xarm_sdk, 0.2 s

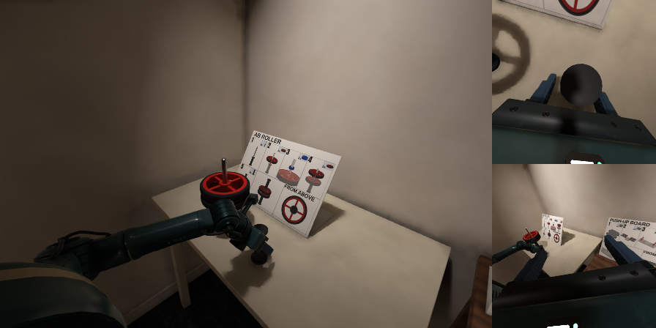R 273 -303 474, 85 47 -22, 49 -87 2, 110. L 535 278 59, 57 -15 -81, -25 -97 0, 66. Base. Head 33 25. Camera 107 50 546, 76 49 -42, 54 -84 0
right.set_servo_cartesian([273.1, -303.0, 473.7, 173.6, -77.3, 35.6])
right.set_gripper_position(850)
left.set_servo_cartesian([534.6, 278.4, 59.3, 179.8, -36.4, -14.6])
left.set_gripper_position(510)
base.move(0.0, 0.0, 0.0)
head.move(33.0, 25.0)

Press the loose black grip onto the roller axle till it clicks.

right.set_servo_cartesian([272.9, -303.0, 473.8, 173.5, -77.3, 35.7])
left.set_servo_cartesian([534.5, 278.2, 59.3, 179.8, -36.4, -14.6])
base.move(0.0, 0.2, 0.0)
